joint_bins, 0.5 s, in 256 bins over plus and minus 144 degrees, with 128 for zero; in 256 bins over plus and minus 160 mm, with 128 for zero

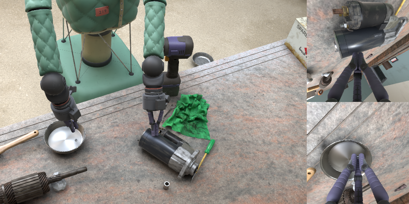R joints 25 67 7 53 -8 46 -15, 647 -367 510, 7 20 -98, 8 97 21, 8. L joints -15 98 -2 31 -36 24 4, 816 -118 546, 57 -19 -80, 51 85 16, 2. Torso joints 21. Camera 1490 -629 1648, -54 39 -74, 48 87 11

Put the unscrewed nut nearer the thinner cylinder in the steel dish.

129 130 128 126 128 127 127 57 128 128 128 128 128 128 128 0 128
